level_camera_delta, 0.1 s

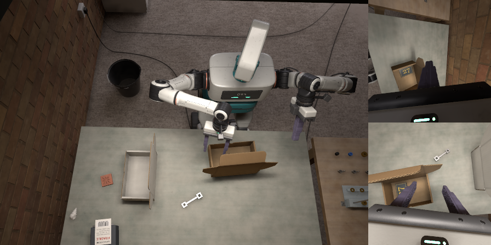R 152 1278 392, -5 93 -36, -97 4 24, 80. L 489 1148 413, 1 82 -57, 11 -57 -82, 0. Base. Camera 1518, 1 92 39, 100 -1 0

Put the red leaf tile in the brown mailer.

R447464492499511500500 L500500500500500500501 B500500500
